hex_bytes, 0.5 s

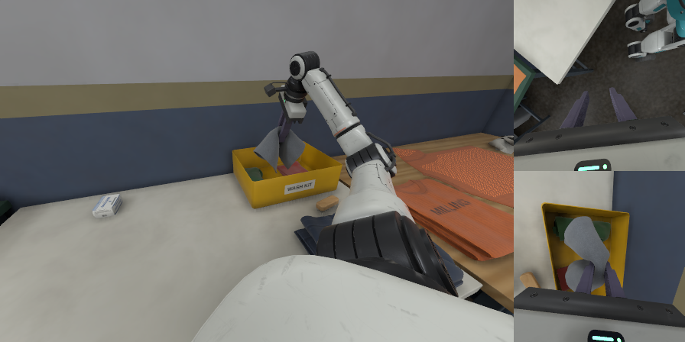R 88 225 687, -14 88 46, -16 -48 87, 22. L -398 239 -258, -10 98 15, 91 15 -40, 51. Base. Head -66 29. Camera 460, 0 48 88, 100 0 0

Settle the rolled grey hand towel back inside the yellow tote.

88780F84B87F7933BFD4E8008008008008008009A6800800800800800
